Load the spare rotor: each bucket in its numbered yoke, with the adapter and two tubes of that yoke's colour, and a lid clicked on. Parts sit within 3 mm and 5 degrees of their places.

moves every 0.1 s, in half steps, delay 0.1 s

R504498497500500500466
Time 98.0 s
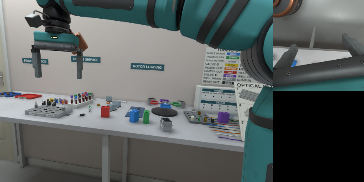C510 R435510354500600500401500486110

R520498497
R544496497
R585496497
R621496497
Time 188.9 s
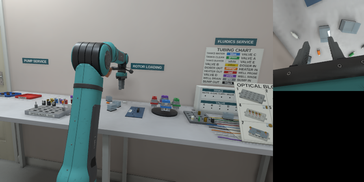C510 R464542511500600500471500404046

R323502508500508502500
R323502508500508502500
R323502510500508502500
R325502509500508500500
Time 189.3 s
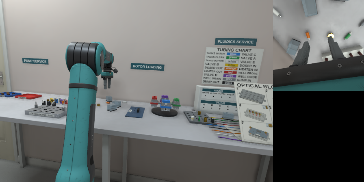C510 R436542512500600500467500406046

R329504509
R333510508500506502500
R357520506502504502500
R395532504
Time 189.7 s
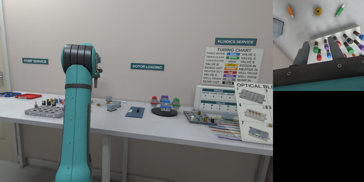C510 R408544514501600499464500407046

R438532502500502502500
R470524501
R490510500
hold
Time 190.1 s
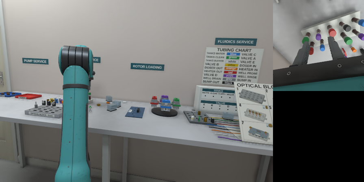C510 R397549514500600500463500407046

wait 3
R504498497
R506498497
hold
hold
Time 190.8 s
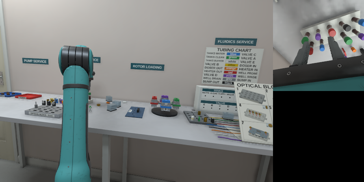C510 R397549514500600500463500407046

hold
hold
R502496500500500500481
hold
hold
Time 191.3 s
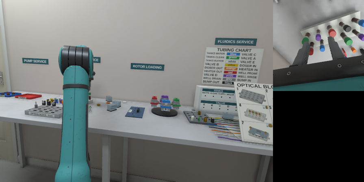C510 R398549514500600500463500407042

hold
R500512498
R500540498
R500556498
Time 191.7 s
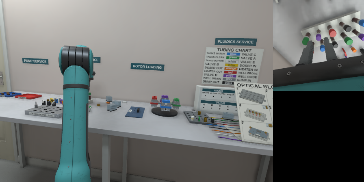C510 R398549514500600500463500407027

R502552498
R502534498
R502514498502500500500
hold
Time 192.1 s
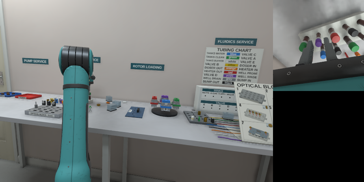C510 R398557514500600500463500407027

hold
hold
R502498498500500500485
hold
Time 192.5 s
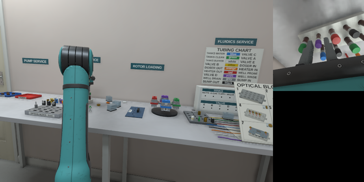C510 R398558514500600500463500407027

hold
hold
R500494500
R500472500
R500444500
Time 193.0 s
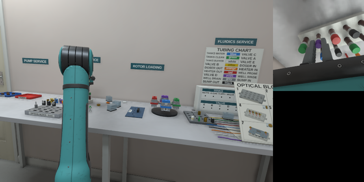C510 R398558514500600500463500407014

R502404498
R506378497
R519374495
R544388495500498500500
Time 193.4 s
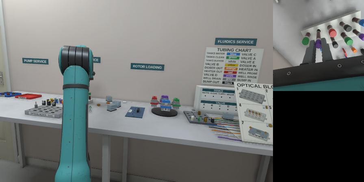C510 R398546514500600500463500407014

R584418493
R624444492500496500500
R654464490500496500500
R668476488500494500500
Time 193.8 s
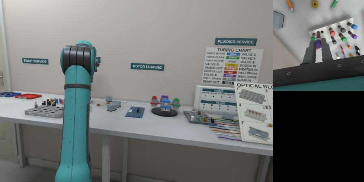C510 R405532514500600500463500407014

R672484487500492500500
R672486487500492500500
R672488487500492498500
R672488489500492498500
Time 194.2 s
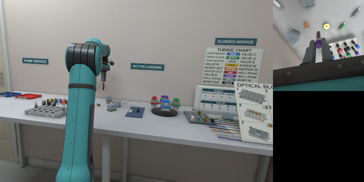C510 R432528512499600500467500406014

R674486487500492498500
R674486487500492498500
R672486487500492498500
R672486489500492498500
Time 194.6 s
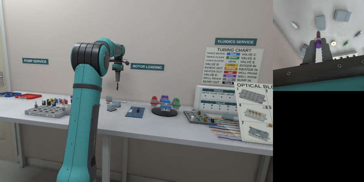C510 R463526510499600500472500404014

R672486489500492498500
R672486487500492498500
R672488487500492498500
R672488487500492498500
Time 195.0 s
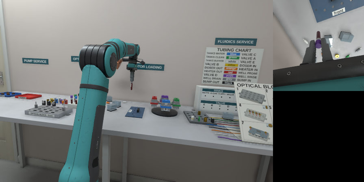C510 R491524509499600500476500403014

R672486489502492498500
R670486489500492498500
R670488489500492498500
R668492488500494498500
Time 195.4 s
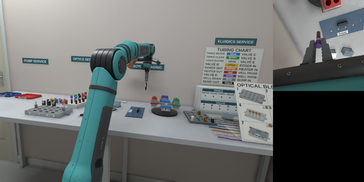C510 R516523507499600500480500402014

R652504488500496498500
R628518490500496498500
R584534493
R546546495
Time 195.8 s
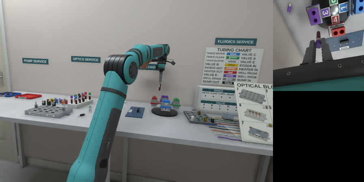C510 R545523506499600500484500401014

R515536496
hold
R500506498
hold
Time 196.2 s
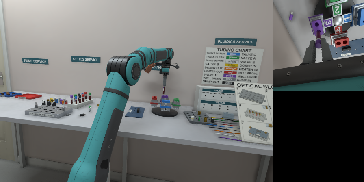C510 R551529505500600500485500401014

hold
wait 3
R495496497
hold
hold
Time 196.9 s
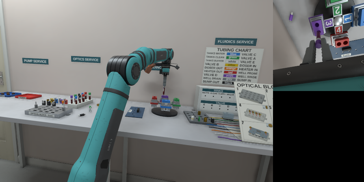C510 R551529505500600500484500401014

hold
hold
R498510498
R498526498
R498546498
